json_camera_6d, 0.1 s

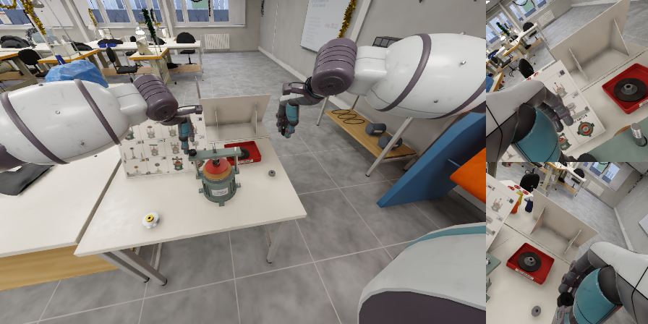R 153 -115 587, -1 73 68, -17 -67 72, 19, tips 21 37 153, 33 76 155, 9 76 154. L -215 -74 645, 0 73 68, 18 67 -72, 51, tips 16 -19 154, 34 -90 154, 9 -90 154. Camera 631, 0 -73 -68
{"right": {"position": [0.153, -0.115, 0.587], "rotation": [-0.986, 0.109, -0.128, -0.168, -0.674, 0.720], "gripper": 0.019, "thumb": [0.021, 0.037, 0.153], "index": [0.033, 0.076, 0.155], "middle": [0.009, 0.076, 0.154]}, "left": {"position": [-0.215, -0.074, 0.645], "rotation": [0.984, -0.124, 0.128, 0.178, 0.667, -0.723], "gripper": 0.051, "thumb": [0.016, -0.019, 0.154], "index": [0.034, -0.090, 0.154], "middle": [0.009, -0.090, 0.154]}}

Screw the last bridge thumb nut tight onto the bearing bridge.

{"right": {"position": [0.154, -0.115, 0.587], "rotation": [-0.986, 0.107, -0.129, -0.167, -0.674, 0.720], "gripper": 0.003, "thumb": [0.023, 0.051, 0.149], "index": [0.032, 0.067, 0.152], "middle": [0.009, 0.070, 0.152]}, "left": {"position": [-0.202, -0.087, 0.646], "rotation": [0.984, -0.124, 0.131, 0.180, 0.670, -0.720], "gripper": 0.040, "thumb": [0.019, -0.030, 0.153], "index": [0.034, -0.091, 0.154], "middle": [0.009, -0.090, 0.154]}}
